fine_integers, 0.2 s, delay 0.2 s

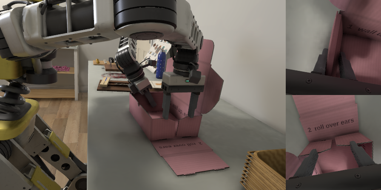R 444 -172 865, 0 1 -100, -99 -14 0, 73. L 420 60 817, 55 5 -84, 12 -99 2, 25. Base. Camera 215 -724 1098, 20 93 -30, 98 -18 8
44391,-17173,86548,-23678,20547,177,7313,41951,5975,81655,-29846,-1879,-8950,2507,0,0,0

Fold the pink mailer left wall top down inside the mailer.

44201,-17394,85048,-23821,20691,282,7548,42022,6914,81424,-29634,-1935,-8882,1000,-8,15,3
